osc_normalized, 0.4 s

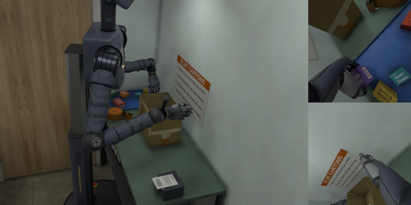R 410 -48 383, 3 100 -4, 95 -4 -32, 30, tips 56 104 74, 27 143 97, 4 154 102, -18 145 98, -40 125 83. L 314 623 109, 6 47 -88, -28 85 44, 56, tips 15 -14 124, 21 -86 126, 4 -84 125, -12 -82 122, -28 -82 109. Base. Camera 224 -1395 1153, 5 87 -50, 100 -1 8

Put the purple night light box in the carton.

[0.000, 0.000, 0.000, 0.000, 0.000, 0.000, 0.38, 0.000, 0.000, 0.000, 0.000, 0.000, 0.000, 0.000, 0.000, 0.000, 0.000, 0.000, 0.000, 0.000, 0.000, 0.000, 0.042, -0.275, 0.313, -0.155, -0.053, -0.007, 0.14, 0.000, 0.000, 0.000, 0.000, 0.000, 0.000, 0.000, 0.000, 0.000, 0.000, 0.000, 0.000, 0.000, 0.000, 0.000, 0.000, 0.000, 0.000]
